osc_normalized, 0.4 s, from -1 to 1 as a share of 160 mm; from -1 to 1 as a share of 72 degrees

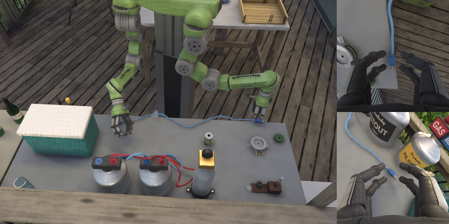R 524 -1 924, 63 54 -55, 77 -38 51, 30, tips 18 -23 147, 18 22 147, -18 22 147, -18 -23 147. L 45 595 863, 13 2 -99, -96 -23 -13, 31, tips 18 24 147, 18 -23 147, -18 -23 146, -18 23 147. Base. Camera 1093 540 2033, -56 -28 -78, -44 90 -1

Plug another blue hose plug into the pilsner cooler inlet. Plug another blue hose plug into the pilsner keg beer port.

[-0.354, -0.225, -0.247, -0.301, 0.049, 0.266, 0.52, 0.000, 0.000, 0.000, 0.000, 0.000, 0.000, 0.000, 0.000, 0.000, 0.000, 0.000, 0.000, 0.000, 0.000, 0.000, 0.000, 0.000, 0.000, 0.51, 0.000, 0.000, 0.000, 0.000, 0.000, 0.000, 0.000, 0.000, 0.000, 0.000, 0.000, 0.000, 0.000, 0.000, 0.000]
